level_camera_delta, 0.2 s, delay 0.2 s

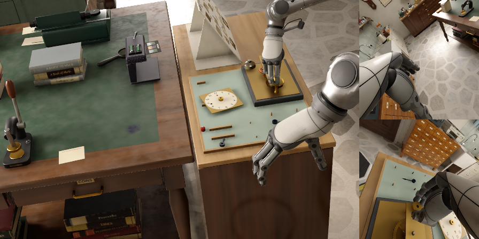R 210 1074 1606, 1 100 0, -35 1 -94, 17, tips 16 34 134, 26 68 135, 7 67 135, -11 46 61. L 128 737 783, 0 100 0, 100 0 9, 104, tips 9 10 133, 25 -112 135, 6 -113 135, -11 -113 131. Base. Camera 1172, -8 60 79, 99 13 0

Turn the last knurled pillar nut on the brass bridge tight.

R500501501501577501485t500509498i499495498m500495498r500500500 L500500500 B500500500
